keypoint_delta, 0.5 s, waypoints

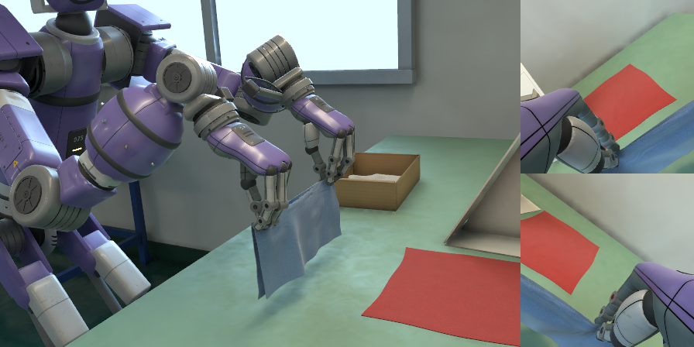R -10 271 751, 0 100 0, 86 0 -52, 0, tips 14 39 124, 22 50 125, 2 48 125, -13 47 122. L 96 269 928, 0 100 0, -86 0 52, 0, tips 15 -38 125, 22 -50 126, 4 -49 125, -13 -47 122. Base. Camera 1228, -2 27 96, 100 8 0

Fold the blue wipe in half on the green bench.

R501500501499500499499500499t505536482i496478489m503490495r500501500 L501500501t505464482i496522489m501509495r500500500 B511550501
